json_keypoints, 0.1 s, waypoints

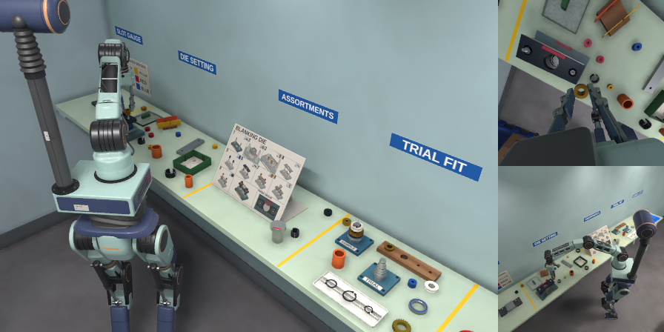R 664 179 186, 0 0 -100, 9 -100 0, 32. Base. Camera -1239 -603 1089, 84 8 -53, 10 -100 0
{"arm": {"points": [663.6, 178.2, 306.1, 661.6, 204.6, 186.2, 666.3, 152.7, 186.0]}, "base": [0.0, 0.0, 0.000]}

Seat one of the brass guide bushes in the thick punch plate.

{"arm": {"points": [662.7, 176.8, 307.6, 662.2, 187.5, 187.6, 664.0, 167.5, 187.5]}, "base": [24.1, 29.3, 0.001]}
